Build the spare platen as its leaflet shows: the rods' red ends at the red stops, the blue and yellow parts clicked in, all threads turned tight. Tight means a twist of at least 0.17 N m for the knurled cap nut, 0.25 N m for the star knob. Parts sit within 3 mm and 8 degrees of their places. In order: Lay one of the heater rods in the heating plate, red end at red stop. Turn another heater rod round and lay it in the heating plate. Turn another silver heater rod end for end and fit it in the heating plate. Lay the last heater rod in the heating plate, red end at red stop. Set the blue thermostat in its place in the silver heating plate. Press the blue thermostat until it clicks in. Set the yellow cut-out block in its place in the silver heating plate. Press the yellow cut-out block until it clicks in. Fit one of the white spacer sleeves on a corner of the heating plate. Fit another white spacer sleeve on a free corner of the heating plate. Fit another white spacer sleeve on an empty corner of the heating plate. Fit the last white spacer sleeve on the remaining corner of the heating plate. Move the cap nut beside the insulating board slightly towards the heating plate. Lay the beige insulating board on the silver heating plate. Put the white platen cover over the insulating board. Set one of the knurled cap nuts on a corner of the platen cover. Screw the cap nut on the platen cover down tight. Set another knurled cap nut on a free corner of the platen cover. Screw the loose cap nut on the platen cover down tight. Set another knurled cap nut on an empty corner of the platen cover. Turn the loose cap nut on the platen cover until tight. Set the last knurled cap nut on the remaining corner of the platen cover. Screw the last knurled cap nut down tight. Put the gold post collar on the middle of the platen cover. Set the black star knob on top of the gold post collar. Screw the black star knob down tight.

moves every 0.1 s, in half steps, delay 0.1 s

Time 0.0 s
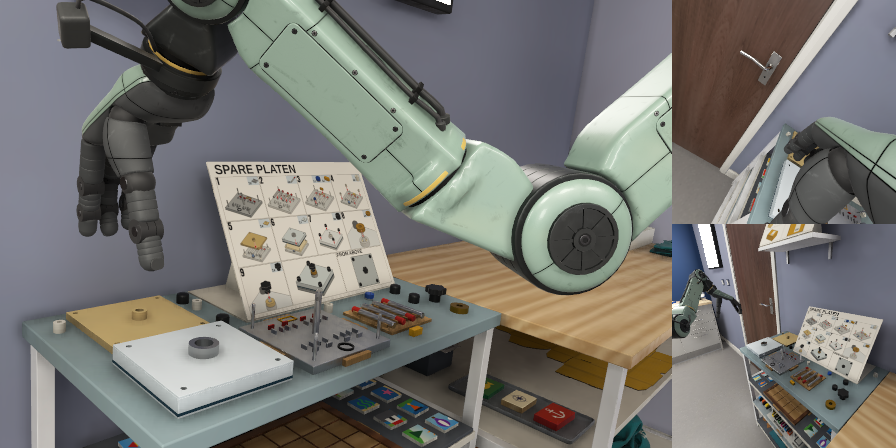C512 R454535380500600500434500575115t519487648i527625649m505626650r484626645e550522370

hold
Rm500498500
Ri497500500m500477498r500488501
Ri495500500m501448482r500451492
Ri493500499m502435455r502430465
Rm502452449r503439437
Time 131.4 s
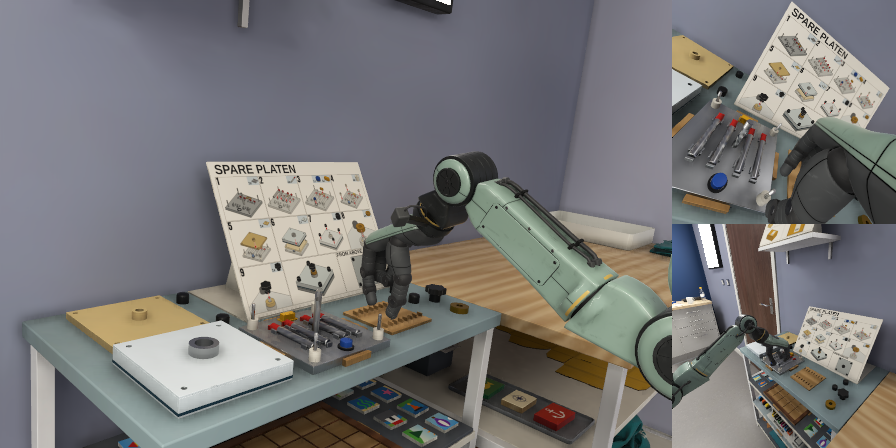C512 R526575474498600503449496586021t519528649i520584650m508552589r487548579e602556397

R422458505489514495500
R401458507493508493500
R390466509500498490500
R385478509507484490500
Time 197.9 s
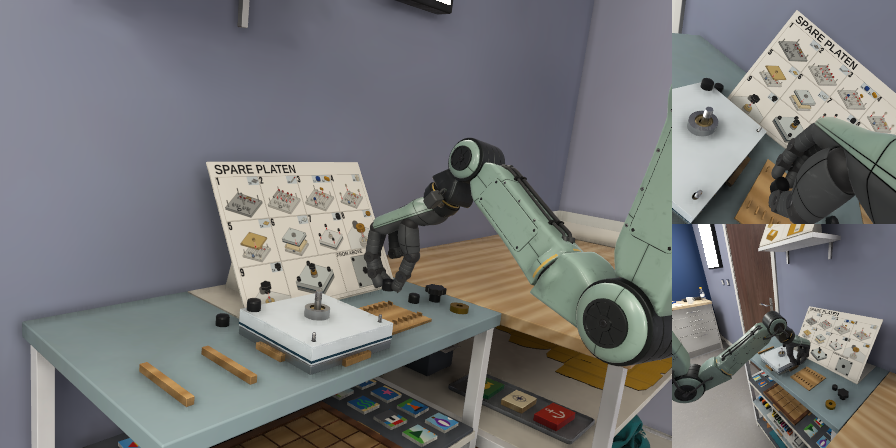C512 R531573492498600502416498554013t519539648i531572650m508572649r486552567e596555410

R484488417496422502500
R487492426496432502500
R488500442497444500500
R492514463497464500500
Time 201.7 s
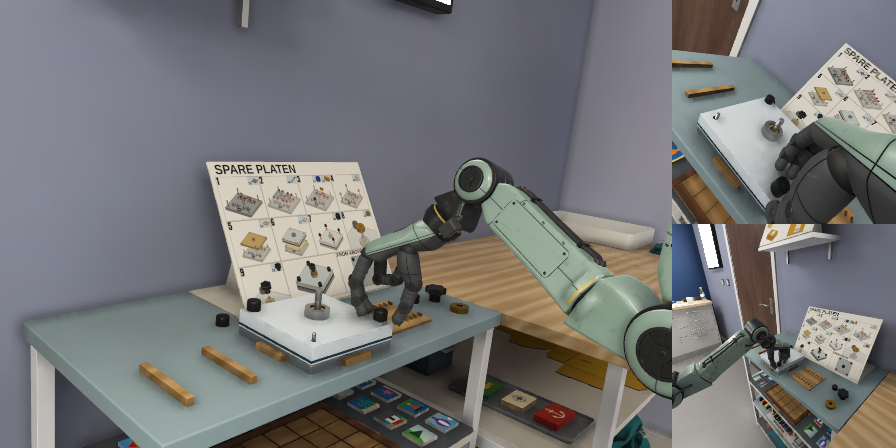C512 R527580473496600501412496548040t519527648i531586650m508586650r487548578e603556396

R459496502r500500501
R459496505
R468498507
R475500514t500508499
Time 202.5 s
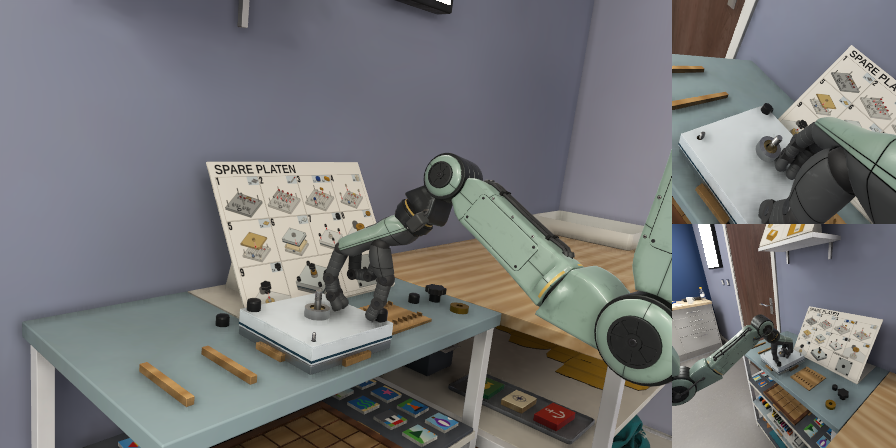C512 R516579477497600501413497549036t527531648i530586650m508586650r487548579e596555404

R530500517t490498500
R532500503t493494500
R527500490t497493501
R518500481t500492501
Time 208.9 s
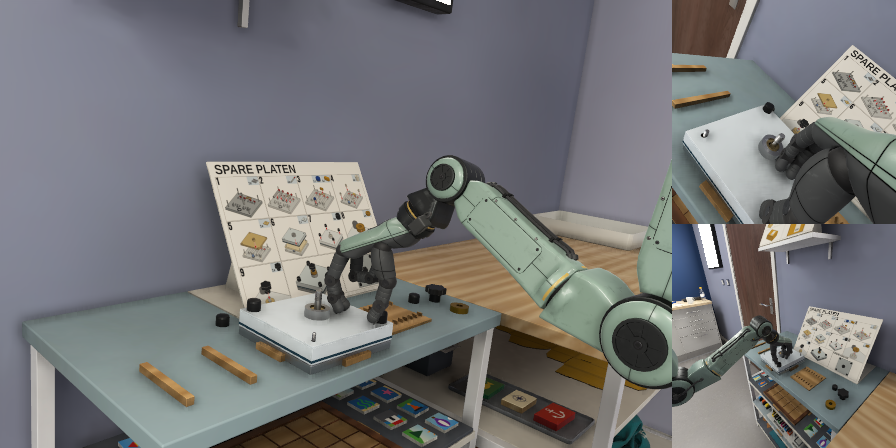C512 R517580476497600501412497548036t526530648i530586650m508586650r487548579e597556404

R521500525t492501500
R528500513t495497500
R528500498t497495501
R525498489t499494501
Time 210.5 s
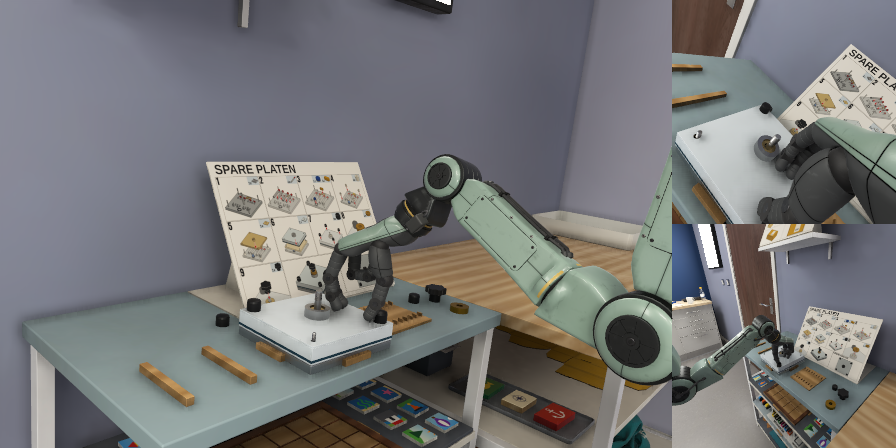C512 R517580479497600501413497548034t527533648i530586650m508586650r487548579e596555405

R533502512t489497500
R532500496t492493501
R526498482t496492501
R516500474t499492501
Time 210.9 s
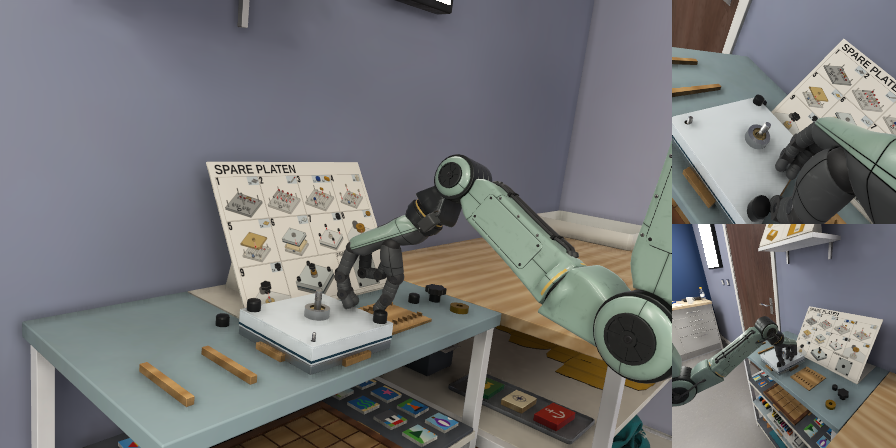C512 R523580479497600501412496548035t514532648i530586650m508586650r487548579e599556402

R504502471t502492501
R493502473t505494501
R482500477t507498501
R473498486t507501500
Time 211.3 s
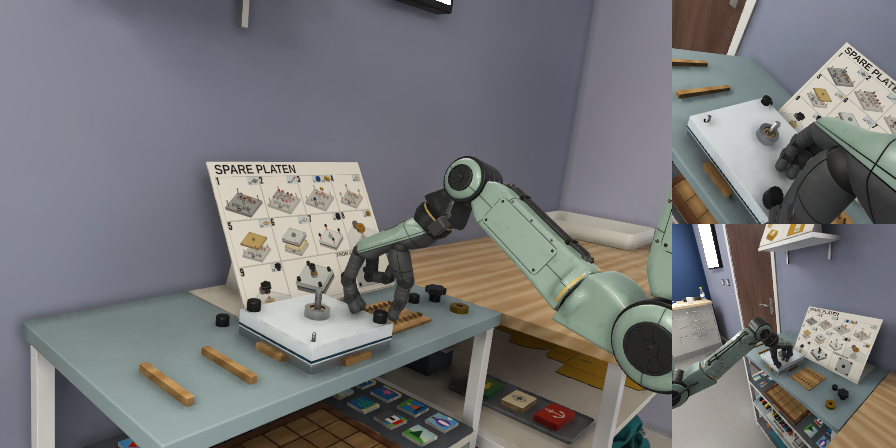C512 R523580474497600501412497548045t515522649i530586650m508586650r487548579e601556399

R468500499t506504500
R469500512t504506500
R478500524t501509499
R489502532t498510499
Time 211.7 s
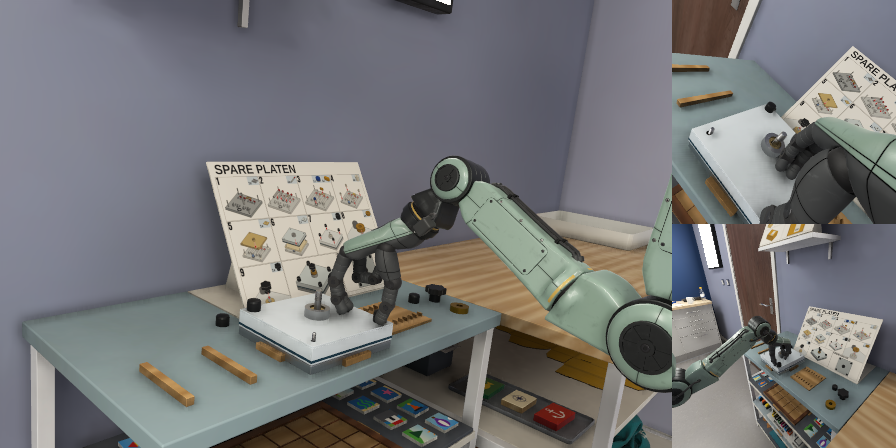C512 R517580475497600501412497548047t526520649i530586650m508586650r487548579e598556402

R503500534t495511499
R517500532t491509499
R528500523t488503499
R535502510t489497500
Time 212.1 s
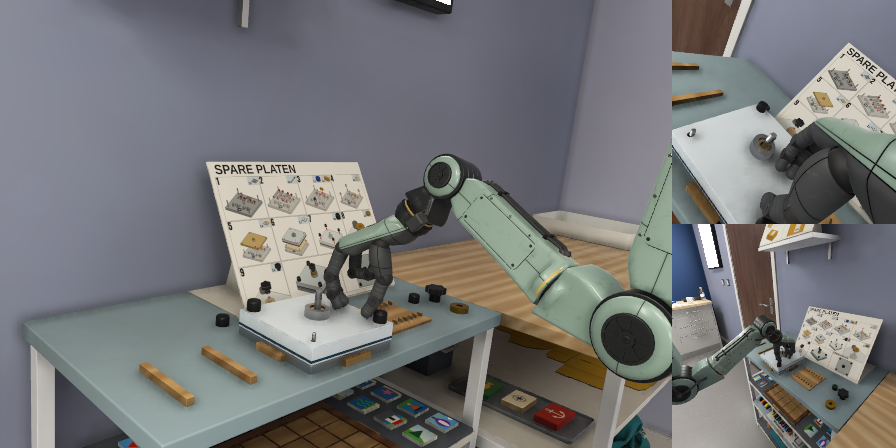C512 R518580480497600501413497548031t524535648i530586650m508586650r487548579e597555405

R532500493t492493501
R524500480t496492501
R513500472t499492501
R503500472t503493501
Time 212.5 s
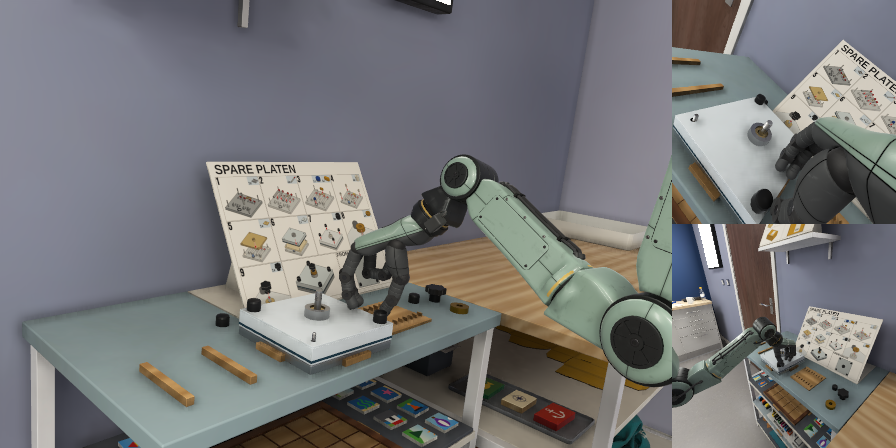C512 R524580478497600501412496548036t513530648i530586650m508586650r487548579e600556400

R498500482t505495501
R497500493t507498501
Rt506500501
hold
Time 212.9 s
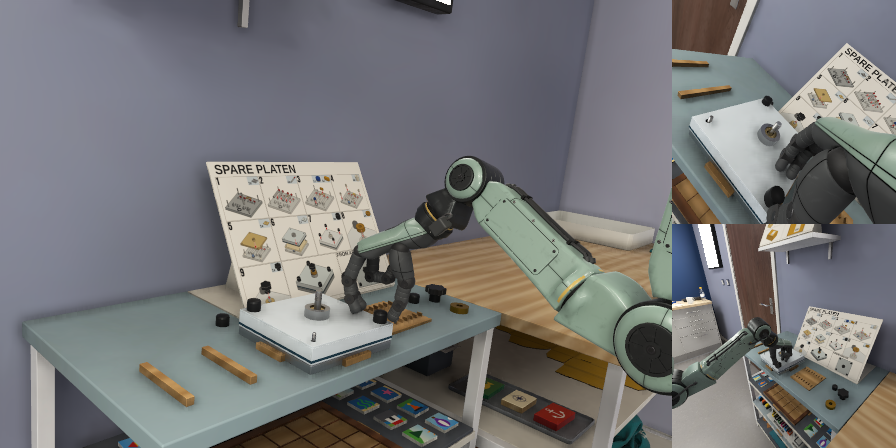C512 R524580475497600501412497548044t517523649i530586650m508586650r487548579e601556399

Rt504503500
hold
R494500495t502504499
R484500488t501505499
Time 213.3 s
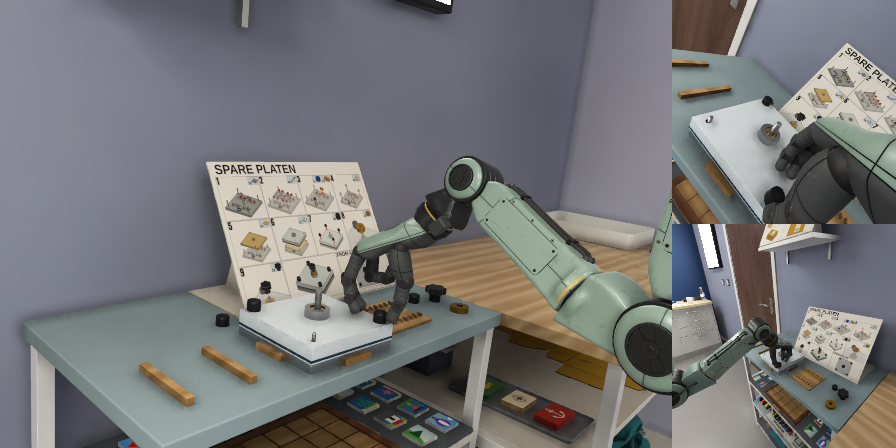C512 R524580474497600501412497548044t520523649i530586650m508586650r487548579e601556399

R474500489t501506499
R470500498t501507499
R470500511t501509499
R476500522t499509499
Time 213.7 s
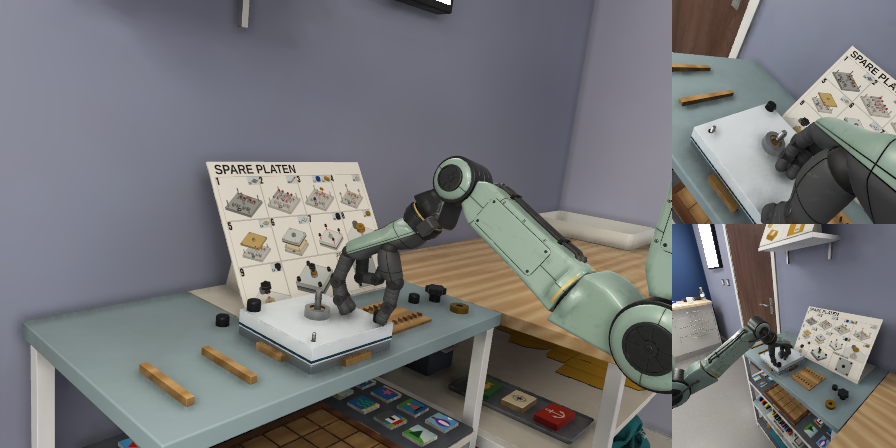C512 R518580473497600501412497548044t523523649i530586650m508586650r487548579e599556401

R488500531t497509499
R503500534t494506499
R517502527t493501500
R526500519t494498500
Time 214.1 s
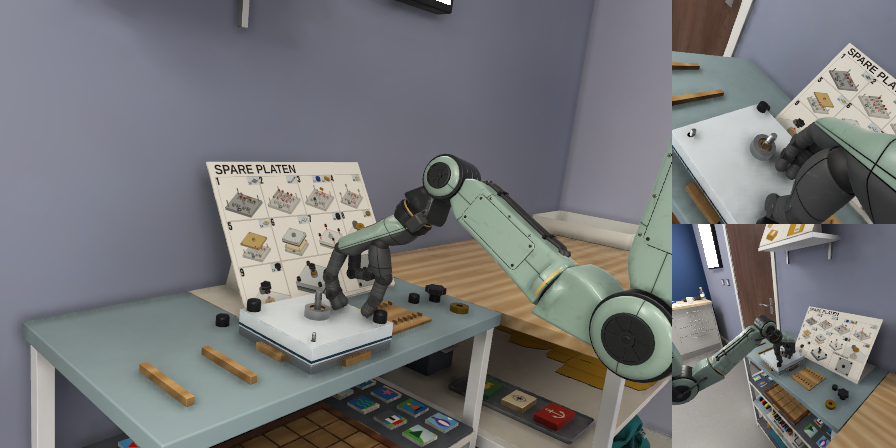C512 R518580480497600501412497548032t521535647i530586650m508586650r487548579e596555405

R531500505t496495501
R529500491t498493501
R523500482t500492501
R514500473t502492501
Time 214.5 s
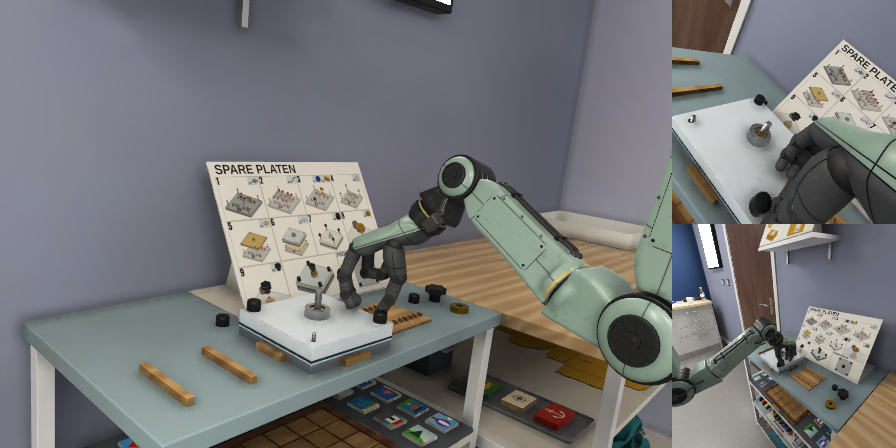C512 R524580479497600501412496548035t514532648i530586650m508586650r487548579e599556402

R502500470t505492501
R489500470t507494501
R478500479t507498501
R471500489t505501500
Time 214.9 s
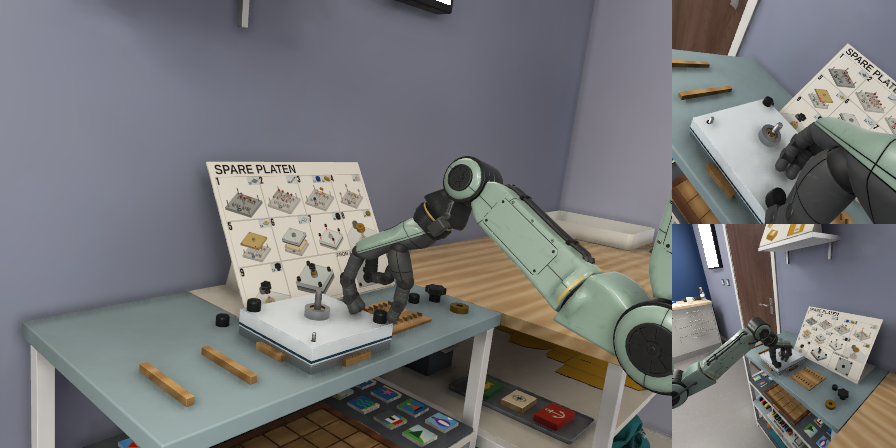C512 R522580473497600501412497548046t519521649i530586650m508586650r487548579e601556399

R470500503t503504500
R472500515t502506500
R481500523t499508499
R492500531t497510499
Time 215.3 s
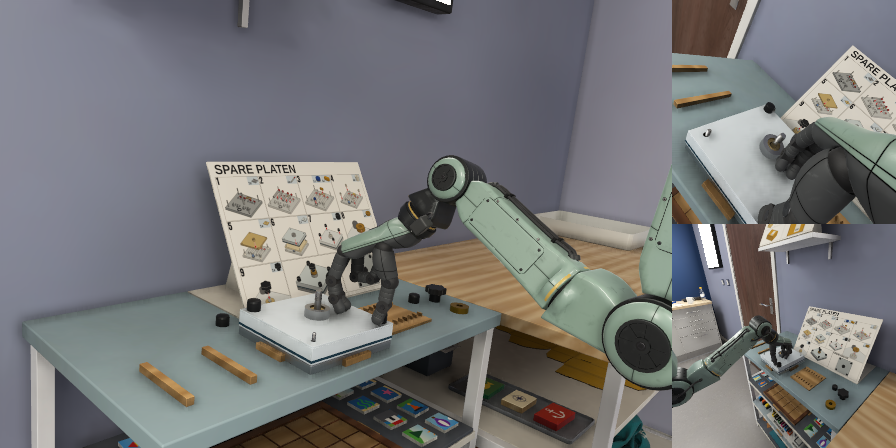C512 R517580475497600501412497548046t526521650i530586650m508586650r487548579e598556402

R505500534t493510499
R521502530t490505499
R530502517t489499500
R535502503t492495500
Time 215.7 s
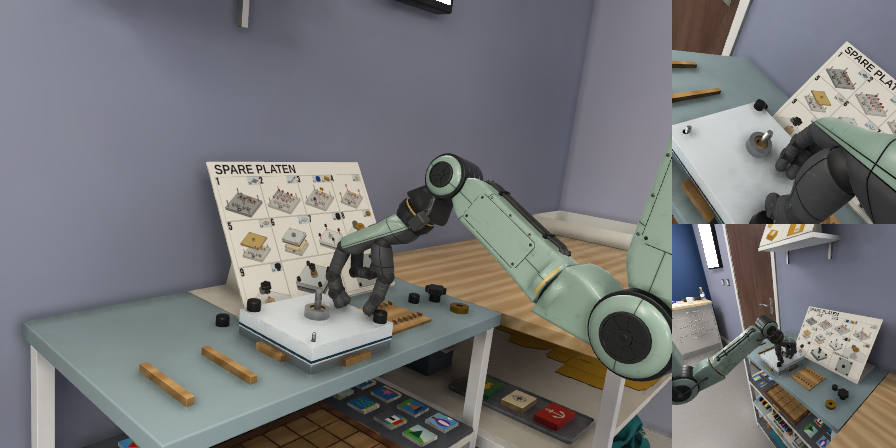C512 R519580481497600501413497548032t519535647i530586650m508586650r487548579e597555405

R531500488t496493501
R521500478t499492501
R510500473t501493501
R498500472t504494501
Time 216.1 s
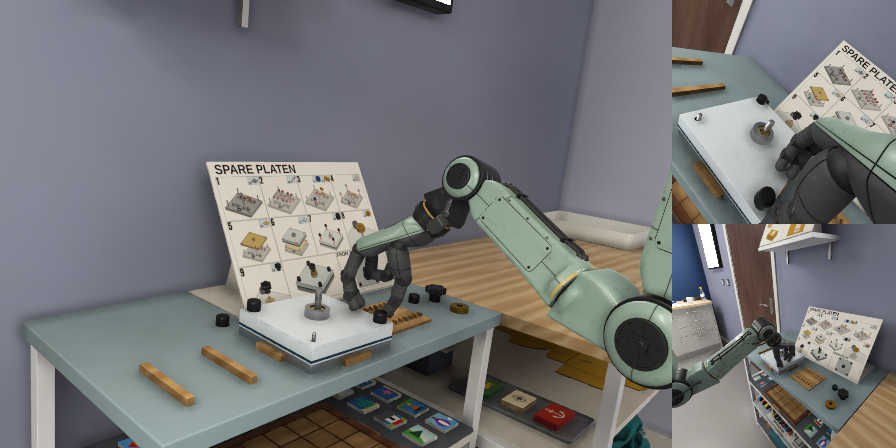C512 R524580477497600502412496548040t512527648i530586650m508586650r487548579e600556400

R487500473t506496501
R477500481t507500501
R469500492t507503500
R468500507t505505500
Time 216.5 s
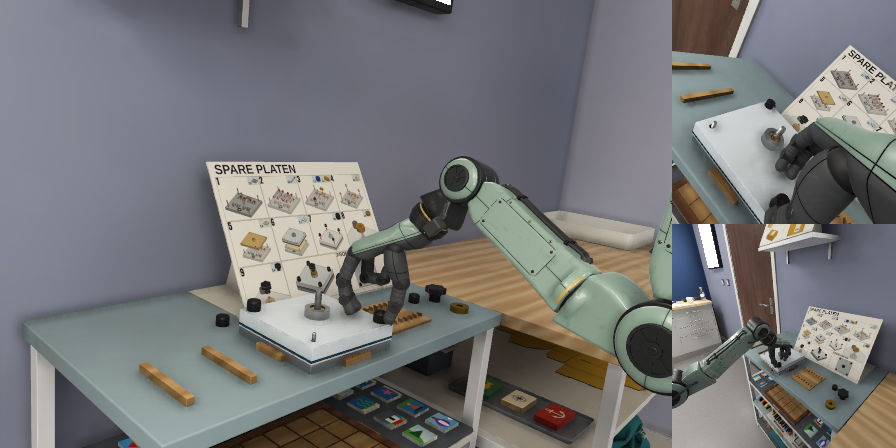C512 R520580473497600501412497548047t519519649i530586650m508586650r487548579e600556399

R474500518t503508499
R483500527t500509499
R494500533t497511499
R510500534t493510499
